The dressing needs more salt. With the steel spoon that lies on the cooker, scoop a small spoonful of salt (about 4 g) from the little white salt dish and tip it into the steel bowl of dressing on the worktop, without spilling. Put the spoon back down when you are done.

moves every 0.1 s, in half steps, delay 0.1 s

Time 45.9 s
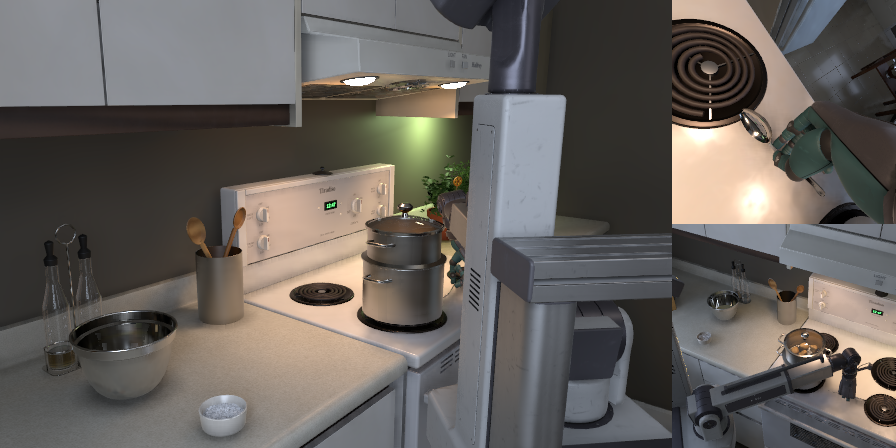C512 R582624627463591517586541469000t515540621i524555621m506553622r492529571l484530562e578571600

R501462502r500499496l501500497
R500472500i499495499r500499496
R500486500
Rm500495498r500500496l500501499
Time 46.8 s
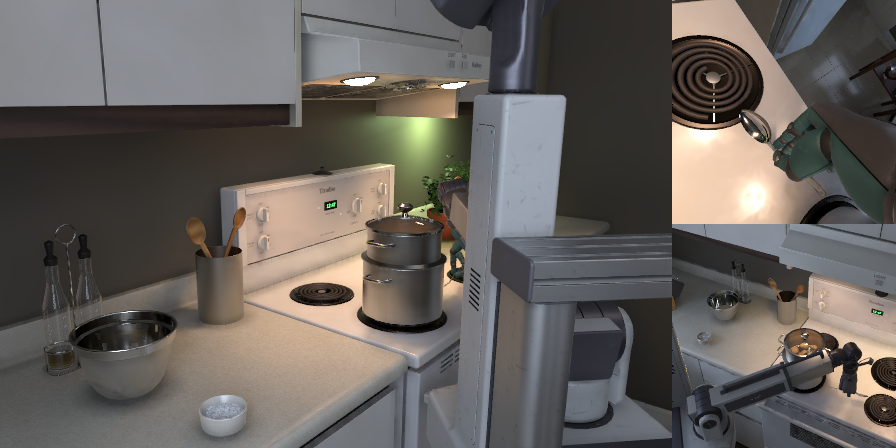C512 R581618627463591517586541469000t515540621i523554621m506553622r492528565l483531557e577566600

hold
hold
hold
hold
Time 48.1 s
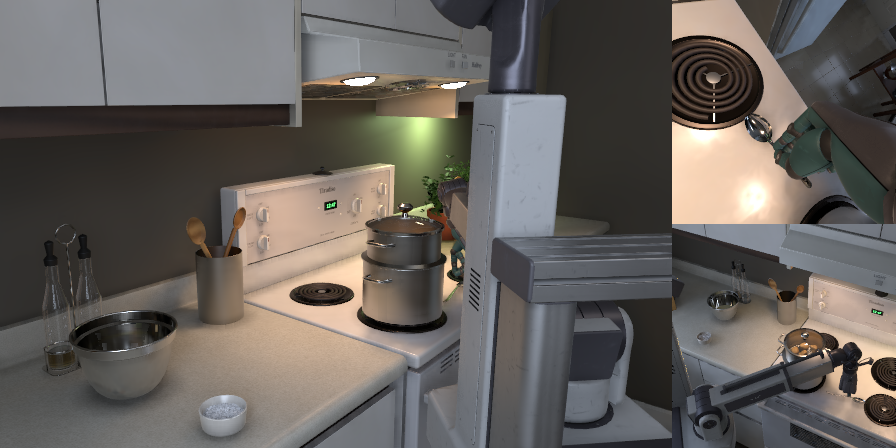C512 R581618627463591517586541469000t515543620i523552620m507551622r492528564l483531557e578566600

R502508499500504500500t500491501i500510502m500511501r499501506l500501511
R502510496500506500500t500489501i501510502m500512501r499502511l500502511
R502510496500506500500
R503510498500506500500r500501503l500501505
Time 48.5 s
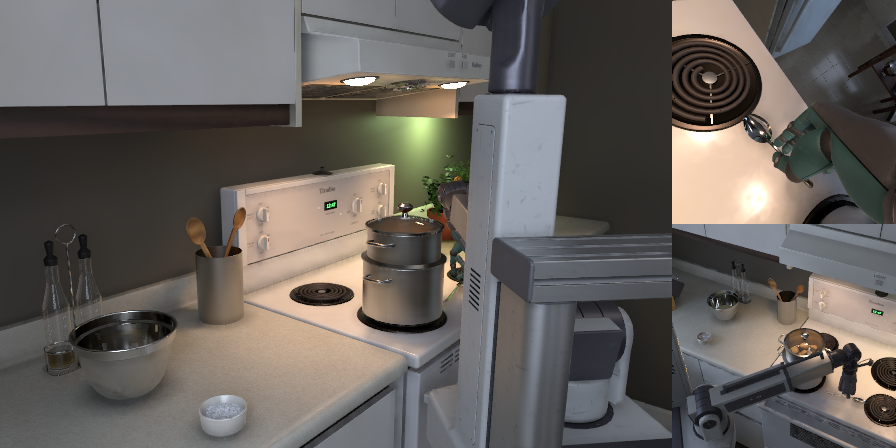C512 R582619626464591519585541466012t515535621i524562623m506562623r491530575l482532567e578568599

R503510498500508500500i500501500r500501502
R502512496500508500500
R502512496500508500500
R502510496500508500500
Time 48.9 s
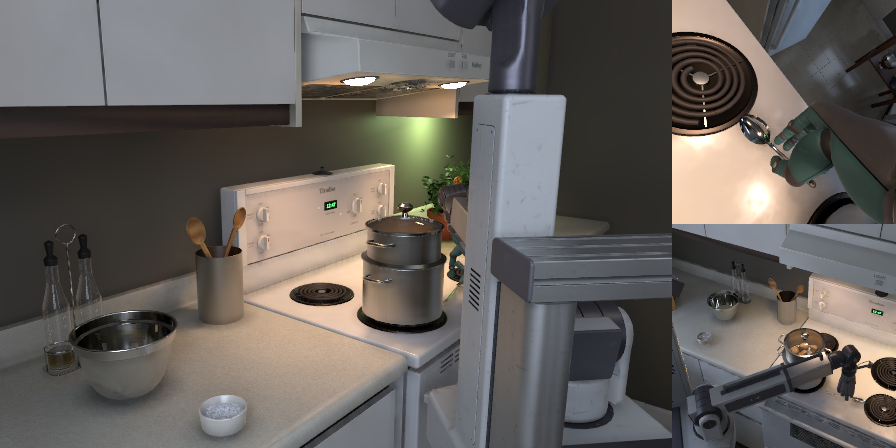C512 R582622625465591521583541461016t515532622i524563623m506564623r491532578l482532570e578570598

R502510499500508500500
R502510499500510500500
R502510499500510500500
R503510498500510500500
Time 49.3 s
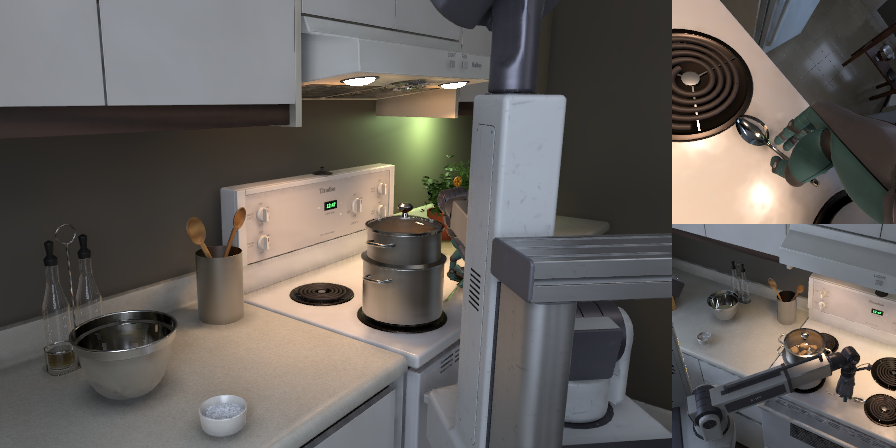C512 R582624625466591523580541456017t515532622i524563623m506564623r491532579l482532570e578571598

R502512499498512501500
R502510499498512501500
R500510500500508500500
R500508500
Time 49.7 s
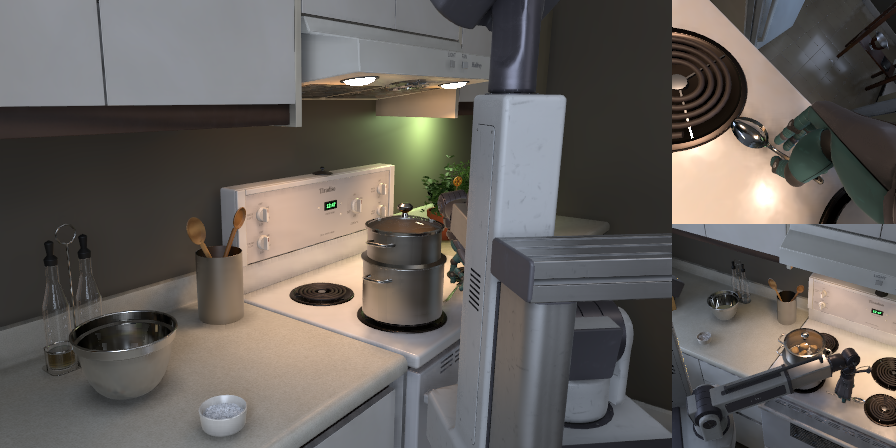C512 R582626624468591526576541449017t515532622i524563623m506564623r491532579l482532570e578573598

R501506502
R503506500
R501506502
R501506502
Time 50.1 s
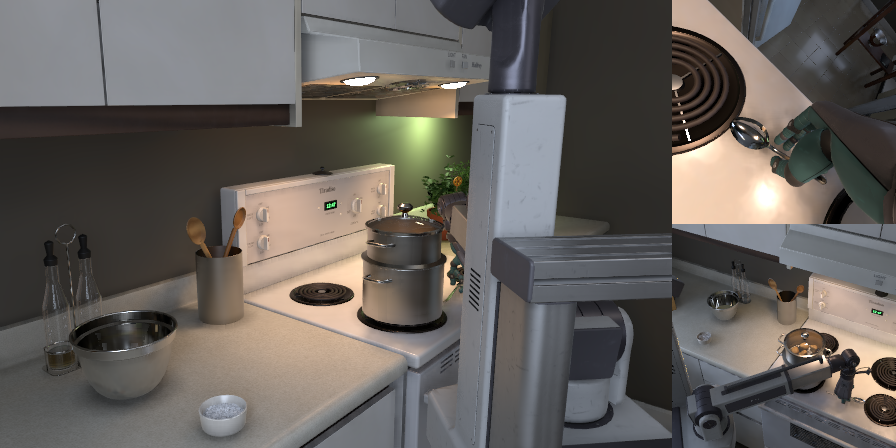C512 R583628624468591526576541449017t515532622i524563623m506564623r491532579l482532570e578574598

R501506502
R501500502
hold
Ri500501500
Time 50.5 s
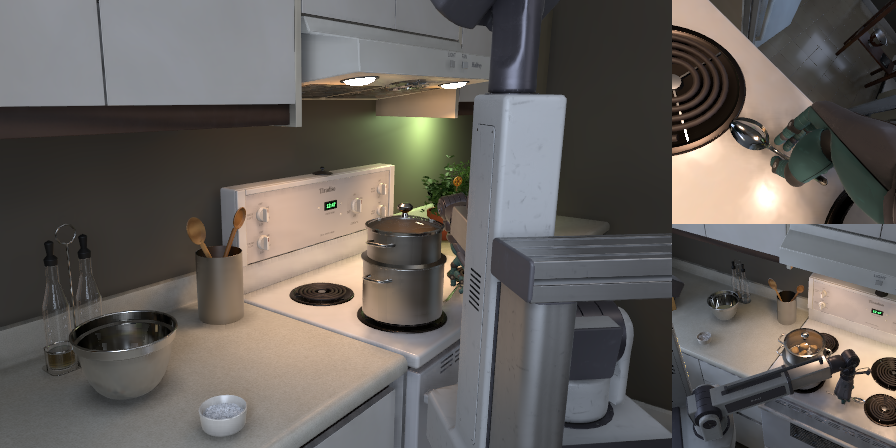C512 R583628624468591526576541449016t515532622i524563623m506563623r491532579l482532570e578574598

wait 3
R498500501m501501500
R495500504t500501500m500499500
Rt500504500i500496499m500496500
hold
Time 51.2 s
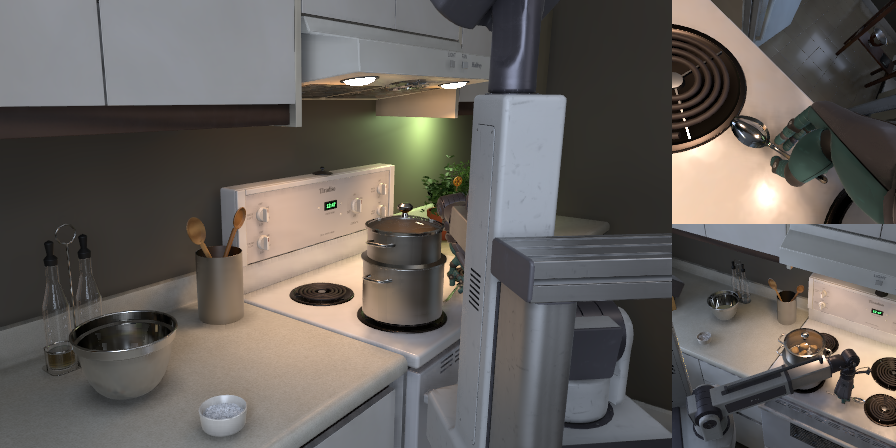C512 R582628625468591526576541449014t515533622i524562623m506562623r491532579l482532570e577574599

Ri500497500
hold
hold
Rt500503499i500502500m500498499r500499499
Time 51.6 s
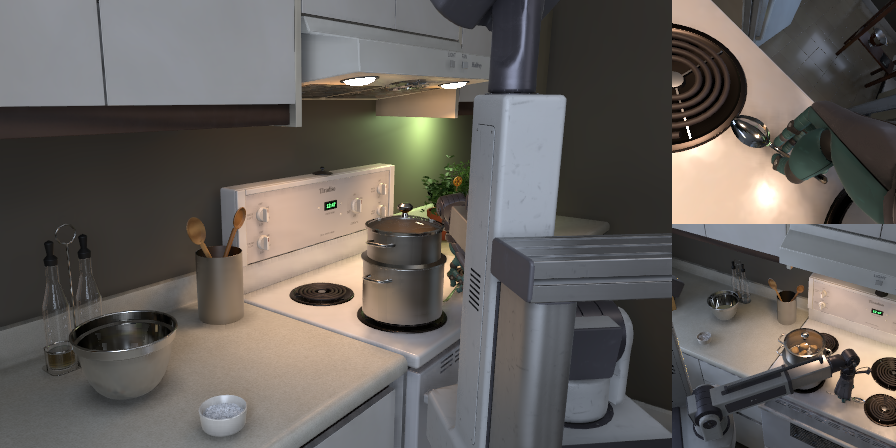C512 R582628625468591526576541449009t515536622i524560622m506559623r491532579l482532570e577574599

Rt500500501i500499500m500500501r500500499
Rt500499501i500499500m500500501
R501502502
R501504502
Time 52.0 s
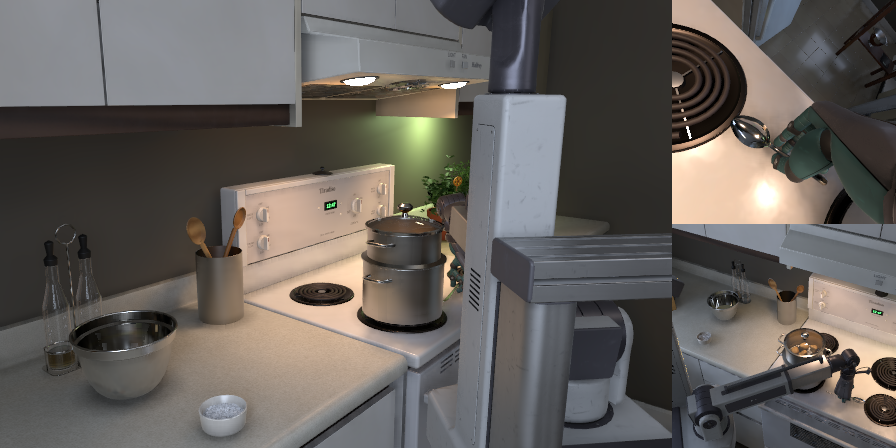C512 R582628625468591526576541449009t515536622i524559622m506559624r491532578l482532570e577575599

Rm500500499
Rt500502500i500498500m500497500
Rt500506500i500495499m500495500
Rm500495500
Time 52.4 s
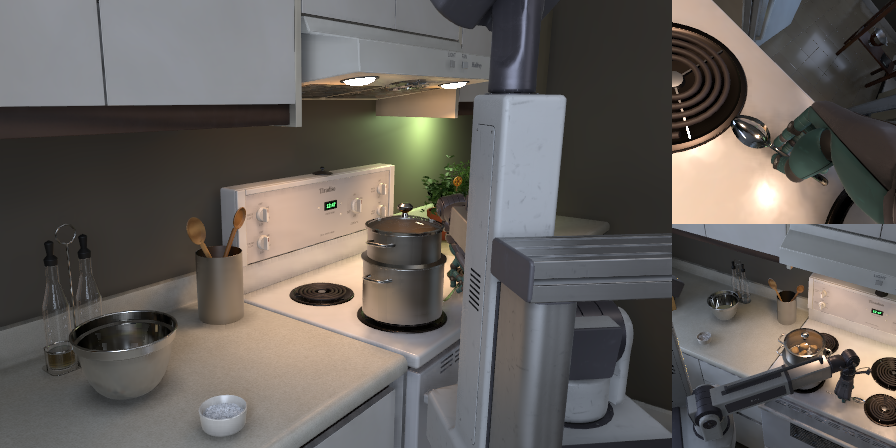C512 R582628625468591526576541449004t515537622i524557622m506556623r491532578l482532570e577575599

Rt500501500i500495499m500499500
Rt500505498i499499500m500497499
Rt501510495i499498499m500495497r500499497l501500498
Rt502514494i499496499m499493497r500499496l501499496
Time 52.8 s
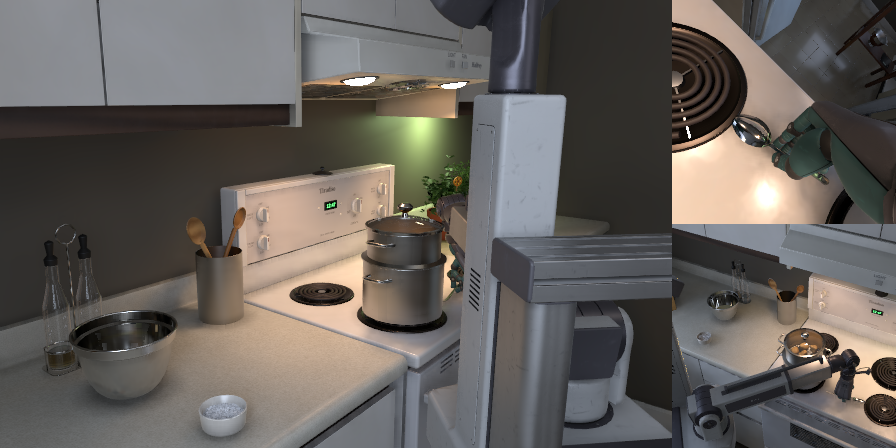C512 R582628625468591526576541449000t515540622i524555621m507554623r491532578l482532570e577575599

Rt502511495i499495498r500499496l502499496
R501498502i499496499r500499496l502499496
R501492502i499496499m500496498r500499496l502500496
R501486502t501507497r500499496l501499496
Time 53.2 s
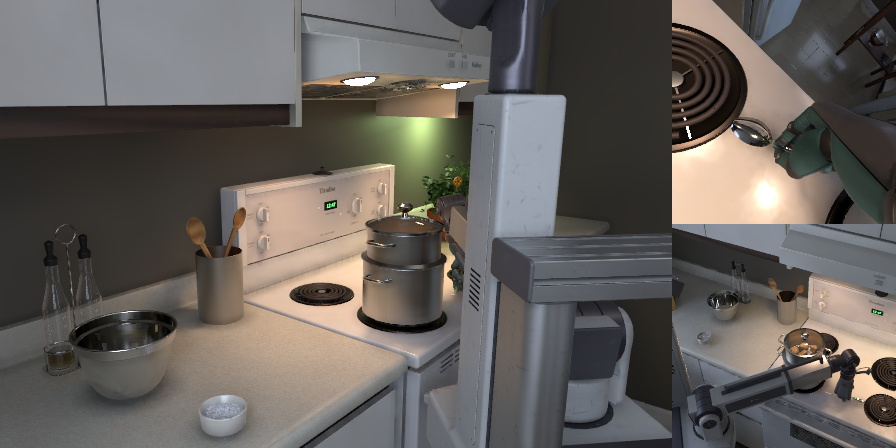C512 R582628625468591526576541449000t516544620i523554621m506551622r492530573l484531564e577574599

R503482500r500499496l501499496
R503482500t500504499i499498499m500498499r500499496l500500497
R500488500t500502500i500499500m500499500r500499496
Rt500502500r500500496l500501500
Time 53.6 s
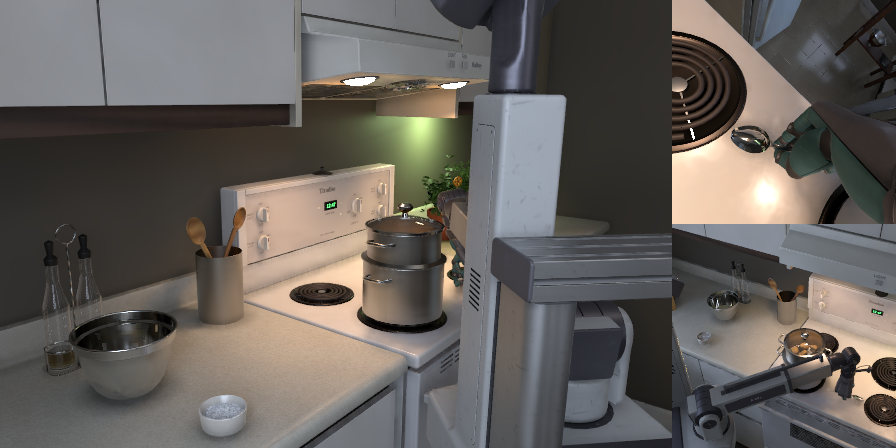C512 R582624625468591526576541449000t516544621i523553621m506552622r492529569l484530559e577571599

Rl500501502
Rr500501499
Rt500503499l500500503
R501506502m500498499
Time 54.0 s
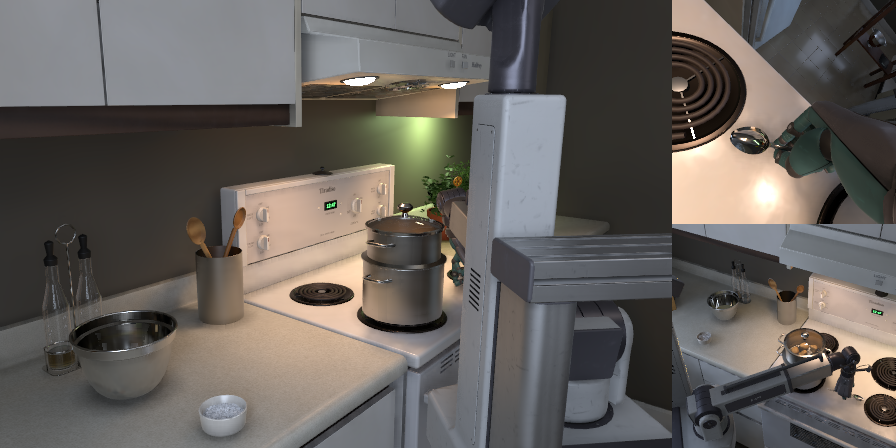C512 R582624625468591526576541449000t516544621i524554621m506552623r492530568l483531560e577571599

R501514502r500500499
R503518500
R503516500r500500499
R501508502t500499500i500501501m500501500r499500502l500500502
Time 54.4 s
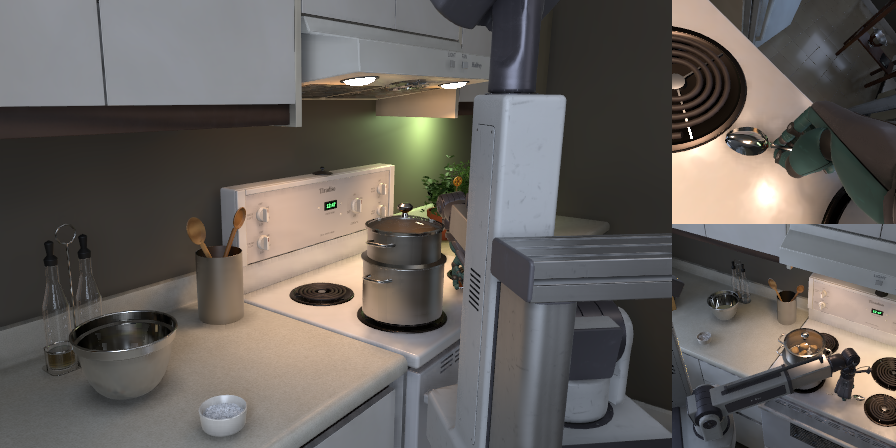C512 R582627625468591526576541449000t516544621i524554621m506552623r492530569l483531561e577574599

Rt500493500i500506501m500507500r499500503l500500505
Rt499489501i500509502m500511500r499502505l500502508
Rt499490501i500508502r500502505
Rm500505500r500501503l500502505
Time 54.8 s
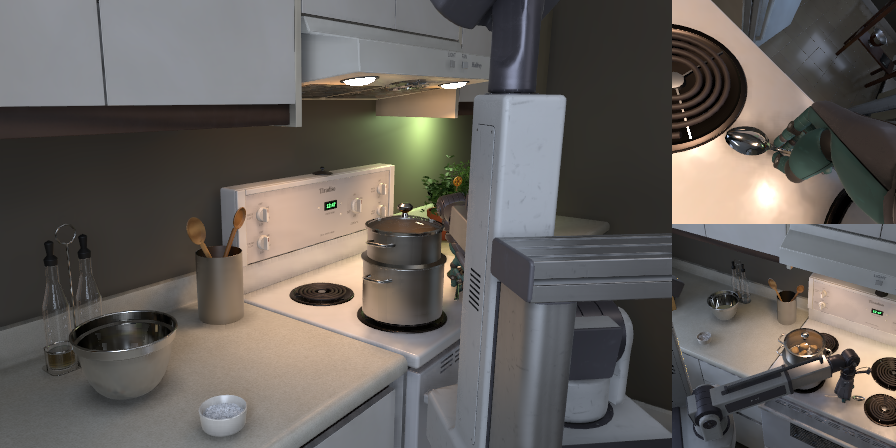C512 R582628625468591526576541449013t515534622i524562623m506562623r491531575l482532567e577574599

Rr500500502
hold
Rr500500501
Rl500500501
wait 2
R500500500500488500500
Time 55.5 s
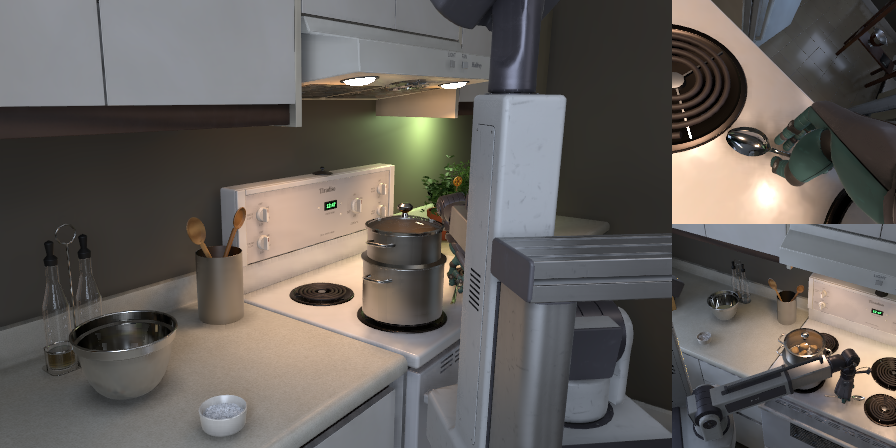C512 R582628625468591526576541449017t515532622i524563623m506563623r491532578l482532570e577574599

R500500500499474498500
R500500500499466498500
R502502499498468501500
R502502499498480501500
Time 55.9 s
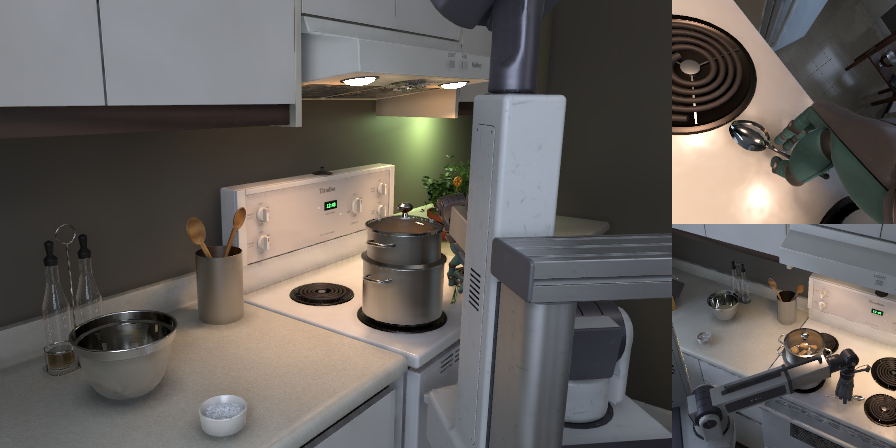C512 R581628624464591518585540466017t515532622i524563623m506563623r491532578l482532570e577574597

R500502500500492500500
R492502503
R489500506
R492500506
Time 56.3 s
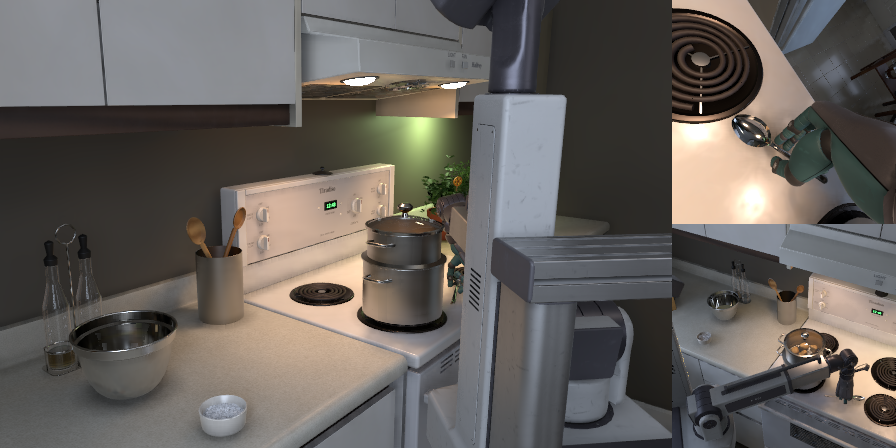C512 R580628624463592517586540469017t515532622i524563623m506563623r491532578l482532570e576575597

hold
hold
Rt500502500i500497499m500499500
Rt500505500i500494499m500496500
Ri500496499m500496500
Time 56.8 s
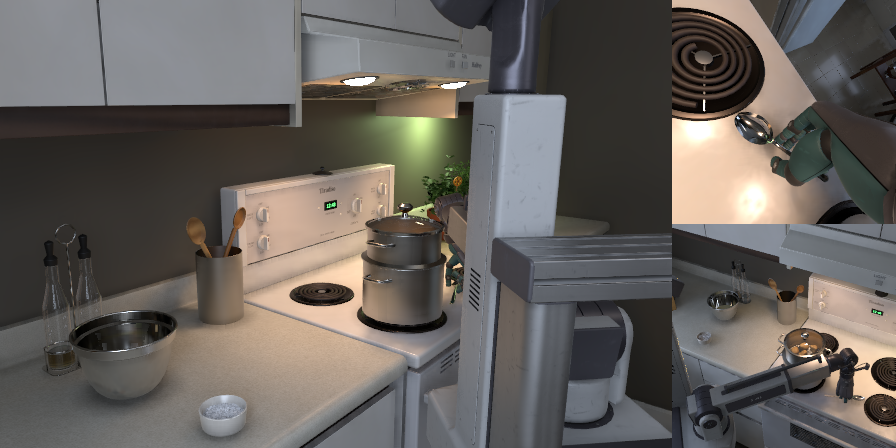C512 R580628625463592517586540469015t515533622i524561623m506563623r491532578l482532570e576574597

Rt500505500i500499500m500495500
Rt500504500i500498499m500495500
Rt500504500i500495499m500495500
Rt500504500i500499500m500495500
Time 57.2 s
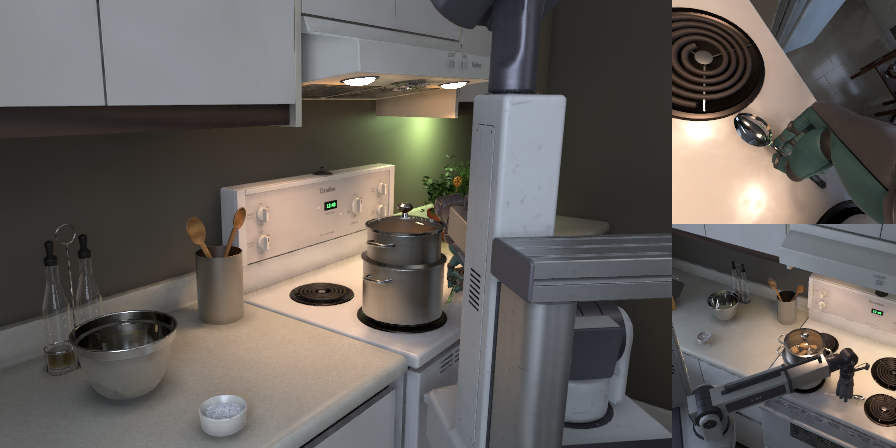C512 R580628625463592517586540469004t515538622i524558622m507557623r491532578l482532570e576574597

Rt500501499i500506501m500499499
Rt501506498i499505501m499498499r500499499l501500500
Rt501510496i499501500m499495497r500499496l501499497
Rt502512495i499496499m499493497l502499496
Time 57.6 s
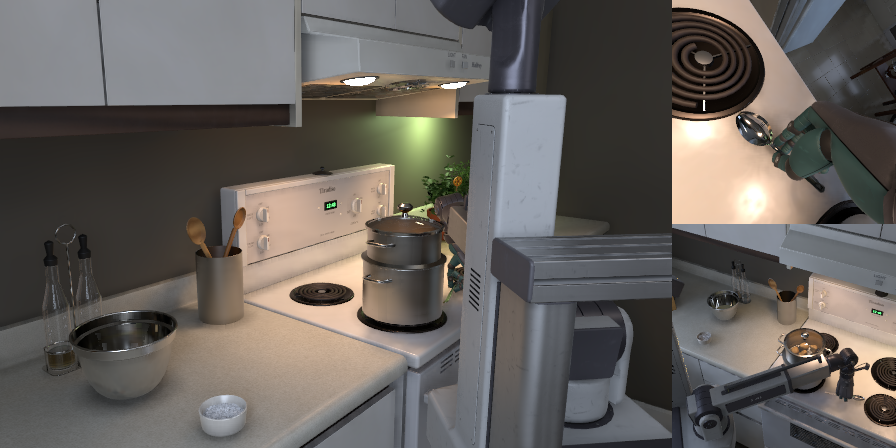C512 R580628625463592517586540469004t515540622i523561623m506556623r491531578l482532570e576574597

Rt501510496r500499496
Rm500492496r500499496l502500496
Ri500497499m500493497r500499496l501499496
Rt500507497r500499496l501499496
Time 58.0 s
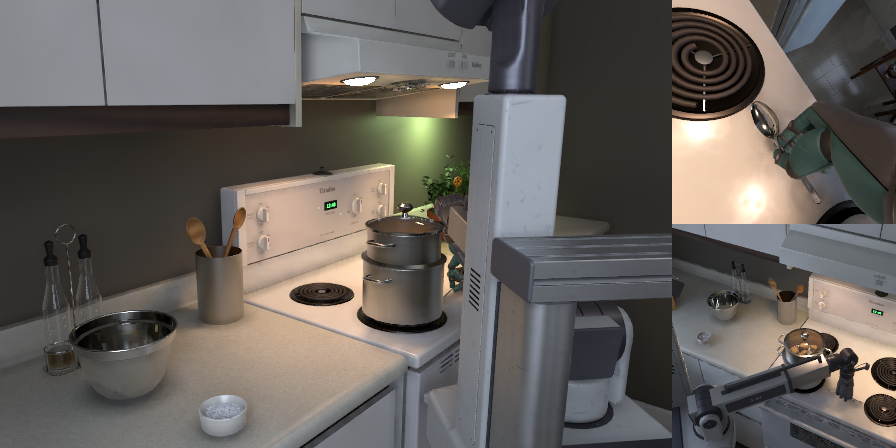C512 R580628625463592517586540469000t516543621i523559622m506555622r492530573l483531564e576574597

R501500502500498500500r500499496l501499496
R503500500500488500500r500499496l501500497
R506500498500478500500t499507497r500499496l501500497
R508500497500472500500m499495498r500499496
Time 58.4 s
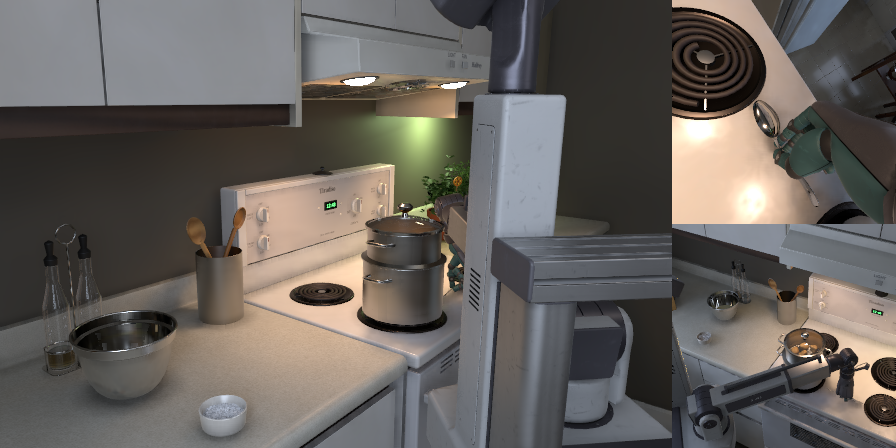C512 R580628624462592515588540474000t516543621i523559622m506554622r492529569l484530560e576575597

R507500500500472500500
R507500500500472500500r500500497l500501499
R507500500500474500500t499506498i500498500m500496498r500500498
R504500499500482500500t500502499i500499500m500499499r500500499l500500501
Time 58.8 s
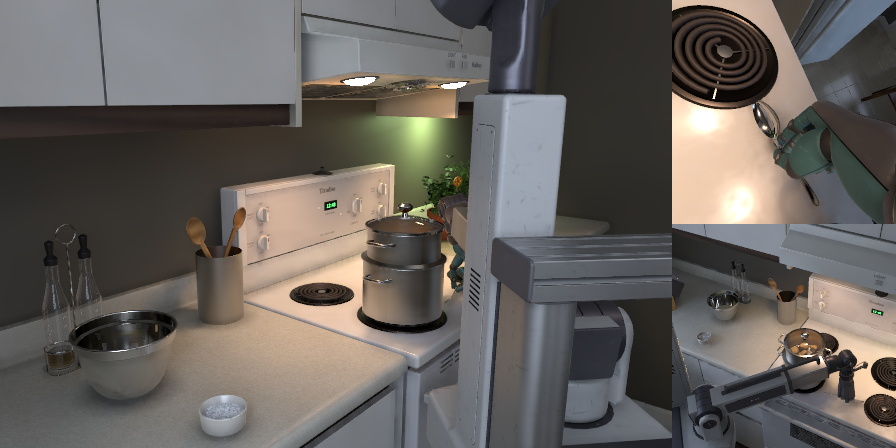C512 R581628624460591506591540492000t516543621i523559622m506554623r492528566l483530557e578575595

R501500502t500499500i500500499m500501500r500500501l500499501
Ri500501500
Rt500499500m500501500
Rt500499500i500502500
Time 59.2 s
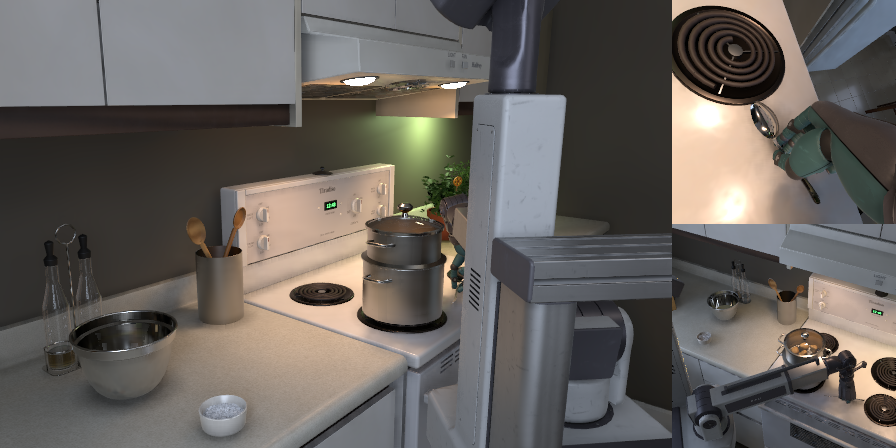C512 R581628624460592504591540497002t516541621i523560622m506556623r492528567l483530558e578575595

Rt500497500i500503500m500503500
Rt500496500i500504500m500504500
Rt500497500m500503500
Rt500496500i500502500m500503500r500500503l500500502
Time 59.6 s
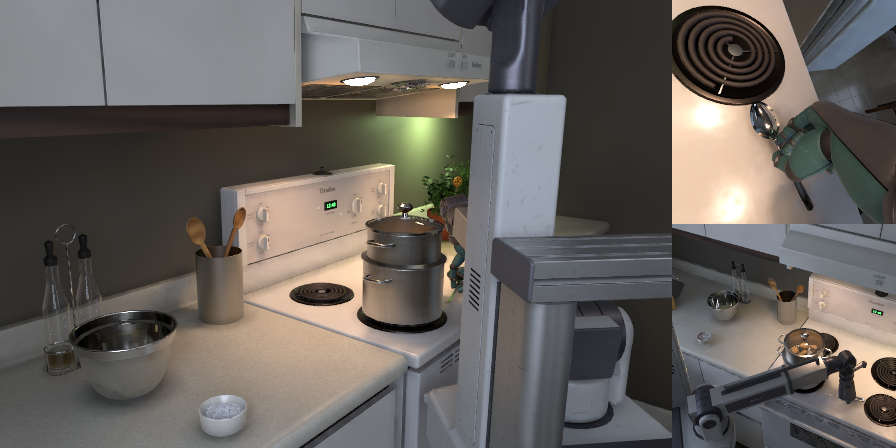C512 R581628624460592504592540497009t516538621i523564622m506559623r492528567l483530558e578575595

Rt500496501i500503501m500504500l500501505
R506500501m500503500r500500503
R510498500t500498500r499502505l500501506
Rl500500504
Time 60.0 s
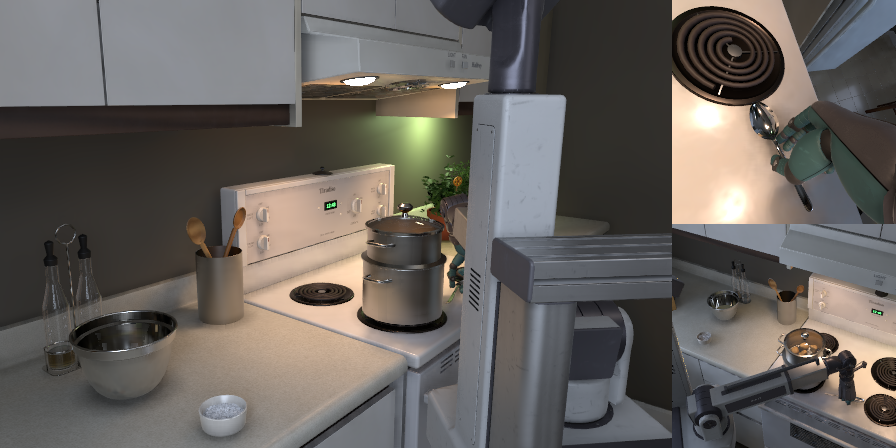C512 R582628623460592504592540497016t515533622i523566623m506563623r492529571l483530563e579574594

Rl500501502
Rl500501502
hold
R501500502500502500500i500501499l500500501
R501498502500514500500
R500498500500524500500l500500501
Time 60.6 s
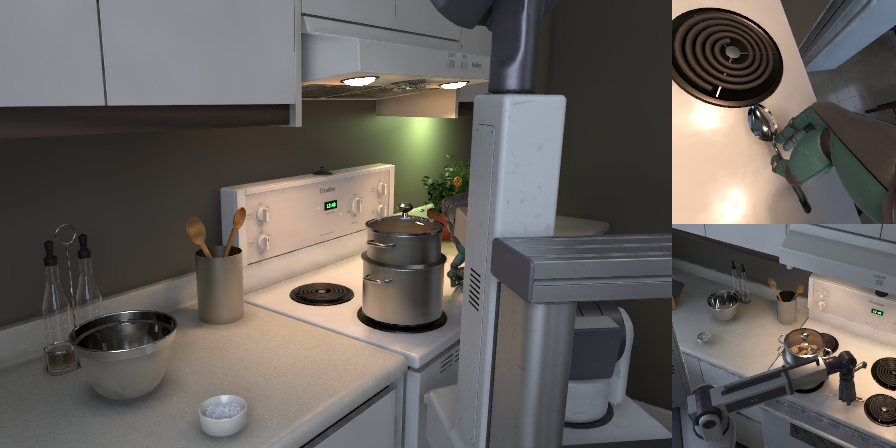C512 R583627623460592505591540496017t515533621i523567623m506563623r491530575l482531566e579574595

R497498500500530500500t500499501i500500501r500500502l500501502
R497500500500532500500i500499501r500501502
R497500500500532500500r500501502l500501502
R497502500500532500500t500499500i500498500l500501502
